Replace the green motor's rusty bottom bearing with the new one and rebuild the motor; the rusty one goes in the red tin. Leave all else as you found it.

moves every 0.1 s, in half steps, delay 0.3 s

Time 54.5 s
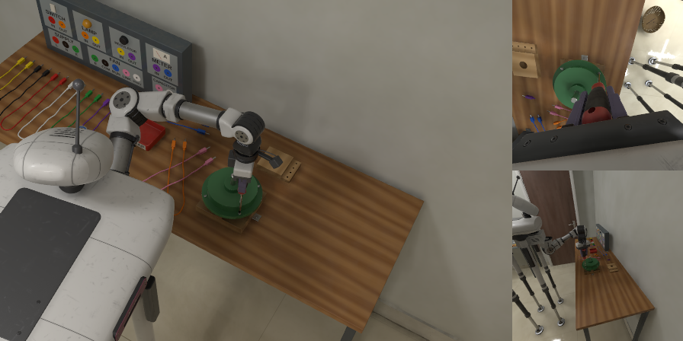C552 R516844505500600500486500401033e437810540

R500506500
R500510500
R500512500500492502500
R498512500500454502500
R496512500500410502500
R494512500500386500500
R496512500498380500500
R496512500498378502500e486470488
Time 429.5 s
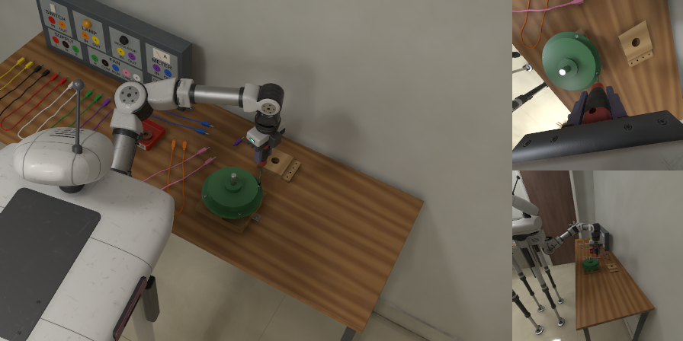C552 R530843530500600500561500579033e441799535

R500500500500374500500
R500500500500376500500e502500500
R500498500500376500500e502498498
R502500500500376500500e504508502
R502500500500374500500e502496498
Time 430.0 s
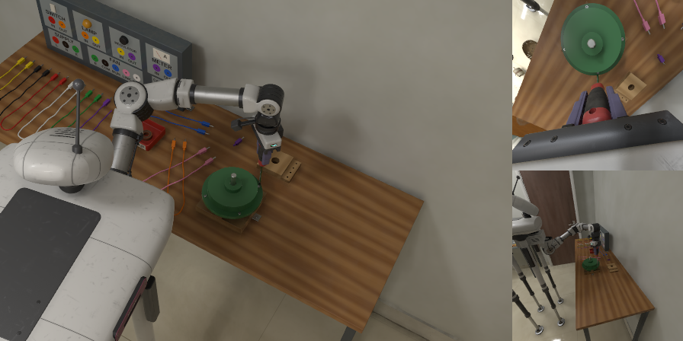C552 R530843529500600500455500589033e441799535

R502500498500374500500e504504502
R500498500500374500500e502496498
R500500500498376500500e502506502
R500500502498378500500e500500500
R502502500500396500500
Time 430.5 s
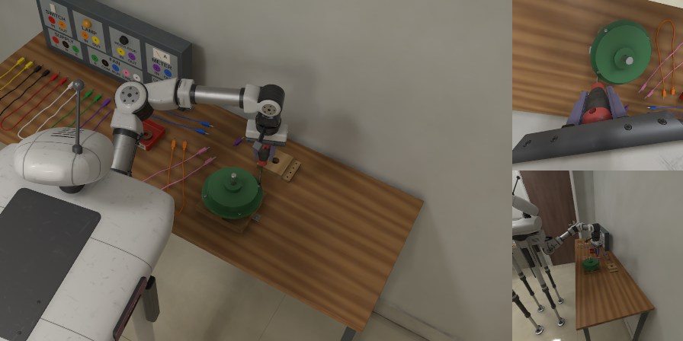C552 R530843529500600501400500498033e441799535

R500504500500418502500
R500510500500454500500
R500516502500488500500
R500512500500526500500
R500510500500560500500
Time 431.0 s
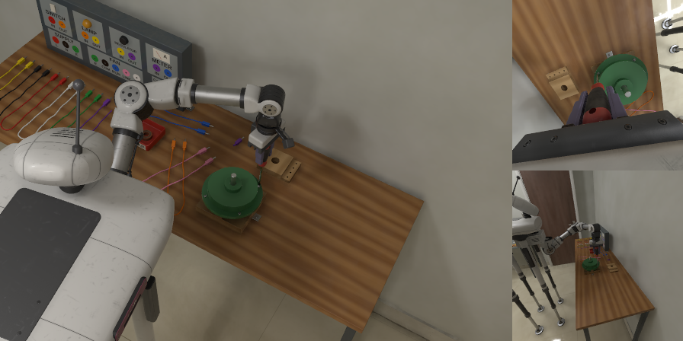C552 R530843529500600500445500417033e441797534

R500510500500592500500
R500510500500614500500
R500508502500624498500
R500508502500626498500
R500508502500626498500
